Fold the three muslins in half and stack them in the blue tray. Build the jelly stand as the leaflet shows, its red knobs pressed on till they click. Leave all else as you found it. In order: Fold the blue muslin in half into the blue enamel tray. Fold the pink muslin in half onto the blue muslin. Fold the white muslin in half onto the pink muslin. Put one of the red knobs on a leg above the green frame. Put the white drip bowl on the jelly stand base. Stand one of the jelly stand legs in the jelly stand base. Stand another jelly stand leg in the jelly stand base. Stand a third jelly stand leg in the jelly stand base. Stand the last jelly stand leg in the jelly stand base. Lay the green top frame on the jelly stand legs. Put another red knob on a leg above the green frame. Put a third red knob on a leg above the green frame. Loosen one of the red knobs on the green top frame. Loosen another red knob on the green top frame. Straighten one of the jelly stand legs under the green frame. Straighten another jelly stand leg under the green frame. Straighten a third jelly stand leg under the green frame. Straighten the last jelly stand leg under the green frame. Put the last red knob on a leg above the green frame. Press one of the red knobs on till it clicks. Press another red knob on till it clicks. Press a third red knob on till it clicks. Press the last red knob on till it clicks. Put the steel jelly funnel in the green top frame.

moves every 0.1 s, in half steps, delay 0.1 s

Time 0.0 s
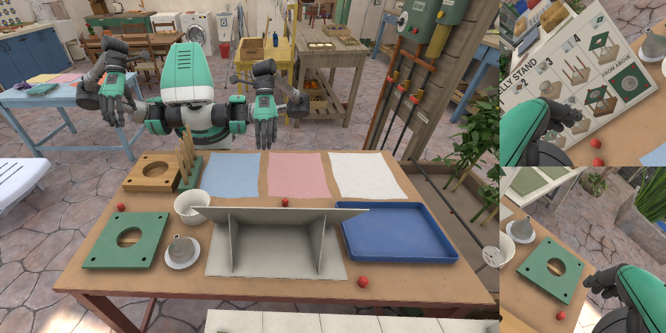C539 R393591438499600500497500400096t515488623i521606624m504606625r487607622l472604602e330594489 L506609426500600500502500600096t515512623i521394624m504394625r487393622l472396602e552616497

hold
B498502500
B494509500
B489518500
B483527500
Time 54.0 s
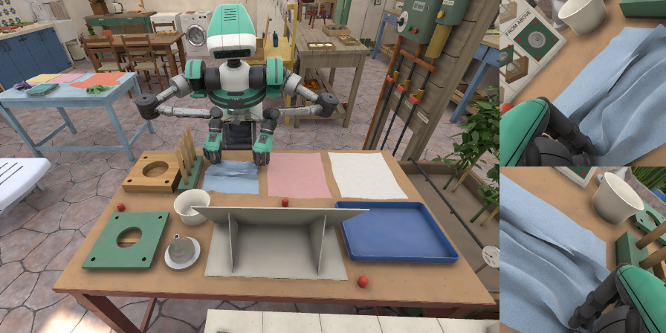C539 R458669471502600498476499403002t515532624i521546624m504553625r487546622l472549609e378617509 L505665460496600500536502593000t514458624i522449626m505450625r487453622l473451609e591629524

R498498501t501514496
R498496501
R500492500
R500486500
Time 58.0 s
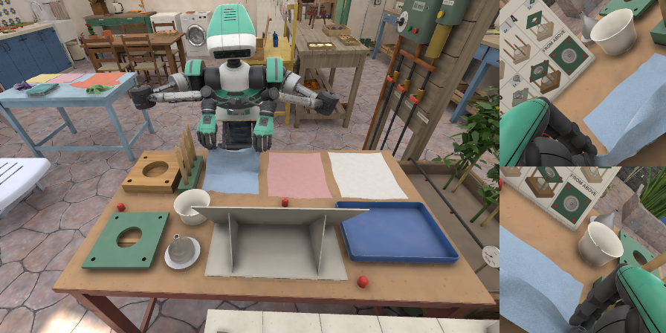C539 R457640462502600493492493401000t515535624i520548625m504552624r487546622l472549609e375605511 L506640456495600494526507596000t514457624i522449626m505450625r487453622l473451609e588622517

R501436476493492498500 L504436483494494502500
R501436476493492498500 L504438483494496500500t509453466
R501438476496492500500 L504438483494496500500
R503436475494494500500 L502436482494496502500
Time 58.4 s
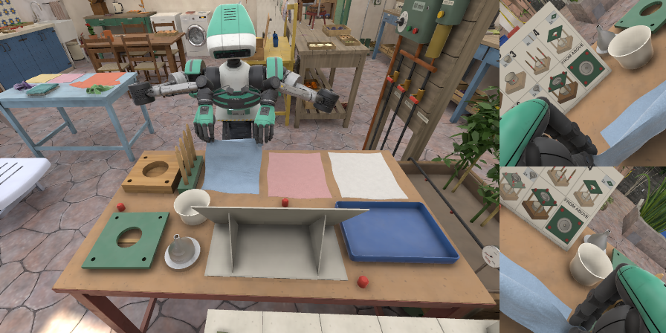C539 R458627457503599489498489401000t515535624i520548624m504552624r487546622l472549609e376600510 L506627453495599490523511597000t514455623i522448626m505450626r487453622l473451609e586618514

R503438473494494500500 L504436481494496502500m501516491
R501436474494496500500 L504436481494496500500
R500438477496496500500 L504436481494496500500
R501436476496496500500 L502438482
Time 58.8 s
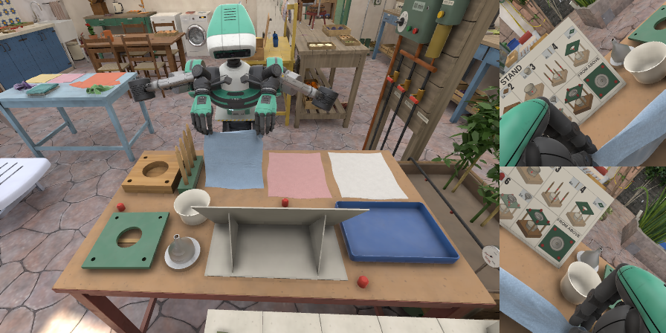C539 R458616452503599486501486401000t515535624i520548624m504552624r487546622l472549609e377597510 L507616449494599487520514597000t513455623i522448626m503450626r487453622l473451609e584615511

R501436476496494500500 L504438481496496501500
R501436476493494498500 L503436480494496500500
R501436476493496498500 L503436480494496500500e483466485
R501438476494496500500 L503438480494498500500
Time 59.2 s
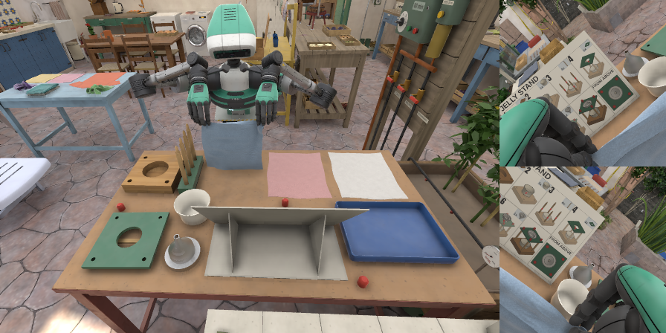C539 R459602447505598483505482402000t515535624i520548624m504552624r487546622l472549609e380591508 L508602445494598483518518597000t513455623i522448626m503450625r487453622l473451609e579608506

R503442480496496500500 L504442481494498502500
R504450481496496500500 L502450484496498501500
R501462485 L502462489496496501500
R500472489 L501474491
